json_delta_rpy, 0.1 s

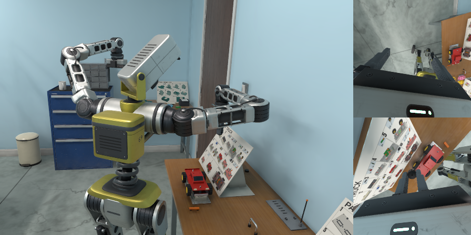R 384 -311 309, -11 -4 -99, -97 23 9, 22. L 421 312 518, 0 0 -100, 0 -100 0, 110. Base. Camera -852 -499 721, 91 31 -27, 34 -94 4

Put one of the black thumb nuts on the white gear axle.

{"right": {"position": {"x": -3.2, "y": 16.9, "z": -1.8}, "rotation": {"roll": 0.5, "pitch": -0.2, "yaw": 7.7}, "grip": 0.00}}
